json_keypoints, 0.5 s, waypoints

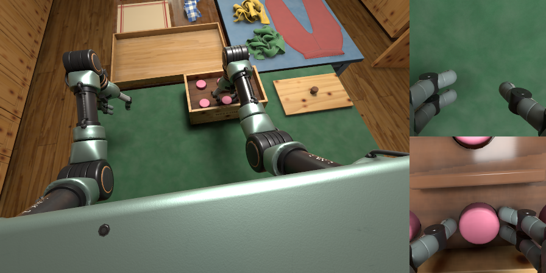R 579 -175 91, 4 0 -100, 0 -100 0, 46, tips 0 -32 146, 12 31 147, -12 31 147. L 564 257 144, 4 0 -100, 1 -100 0, 46, tips 0 32 146, 12 -31 147, -12 -31 146. Base. Camera 114 -9 769, 41 -6 -91, -15 -99 0
{"right": {"points": [574.5, -175.0, 211.2, 579.3, -142.0, 91.3, 579.5, -207.8, 91.3], "thumb": [0.0, -31.9, 145.5], "index": [11.5, 30.6, 146.5], "middle": [-11.5, 31.4, 146.9]}, "left": {"points": [558.9, 257.6, 264.0, 564.2, 224.4, 144.2, 563.8, 290.5, 144.1], "thumb": [0.0, 32.2, 145.6], "index": [11.5, -30.9, 146.7], "middle": [-11.5, -30.9, 146.5]}, "base": [0.0, 0.0, 0.000]}

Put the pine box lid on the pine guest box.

{"right": {"points": [575.3, -175.4, 245.5, 580.1, -142.5, 125.6, 580.3, -208.3, 125.5], "thumb": [0.0, -32.2, 145.6], "index": [11.5, 30.1, 146.5], "middle": [-11.5, 32.0, 146.9]}, "left": {"points": [558.9, 257.5, 264.1, 564.2, 224.3, 144.3, 563.7, 290.2, 144.2], "thumb": [0.0, 32.4, 145.6], "index": [11.5, -30.7, 146.8], "middle": [-11.5, -30.4, 146.2]}, "base": [0.1, 0.0, 0.000]}
